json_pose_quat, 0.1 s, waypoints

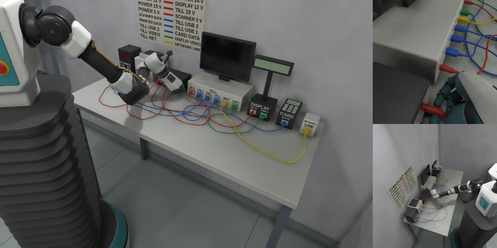R 378 -612 17, 47 -18 -87, -65 -73 -20, 5, tips 16 32 105, 19 60 107, 6 45 63, -10 43 56, -22 42 51. Base. Camera -853 -445 695, 79 -14 -59, -16 -99 3
{"arm": {"position": [0.378, -0.612, 0.017], "rotation": [0.006, -0.894, 0.364, -0.259], "gripper": 0.005, "thumb": [0.016, 0.032, 0.105], "index": [0.019, 0.060, 0.107], "middle": [0.006, 0.045, 0.063], "ring": [-0.010, 0.043, 0.056], "little": [-0.022, 0.042, 0.051]}, "base": [0.000, 0.000, 0.000]}

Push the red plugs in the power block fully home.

{"arm": {"rotation": [0.004, -0.897, 0.359, -0.259], "gripper": 0.006, "thumb": [0.016, 0.031, 0.105], "ring": [-0.010, 0.043, 0.055], "little": [-0.021, 0.040, 0.052]}, "base": [0.000, 0.000, 0.001]}
